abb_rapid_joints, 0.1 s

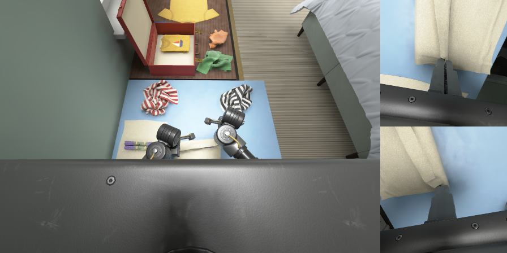R joints 7 6 -40 98 67 -104 64, 385 -147 871, 0 9 -100, 100 -1 0, 0. L joints -6 0 -33 102 7 -95 115, 322 63 852, 0 -8 -100, -100 1 0, 2. Torso joints 945. Base. Head 0 66. Camera 109 0 1618, 41 0 -91, 0 -100 0
T_ROB_R: MoveAbsJ [6.6,6.1,-39.9,97.8,66.7,-103.8,64.4], vmax, fine, tool0;
T_ROB_R: g_MoveTo 0.0;
T_ROB_L: MoveAbsJ [-5.9,-0.1,-33.5,102.3,7.5,-94.7,115.3], vmax, fine, tool0;
T_ROB_L: g_MoveTo 1.7;
Set_torso [945.2];
Set_base [0.0,0.0,0.0];
Set_head [-0.1,66.1];

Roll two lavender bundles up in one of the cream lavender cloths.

T_ROB_R: MoveAbsJ [6.5,6.0,-39.6,97.7,66.7,-103.7,64.0], vmax, fine, tool0;
T_ROB_L: MoveAbsJ [-6.6,0.0,-33.5,100.9,7.6,-92.6,115.1], vmax, fine, tool0;
T_ROB_L: g_MoveTo 2.0;
Set_base [-0.1,0.0,0.0];
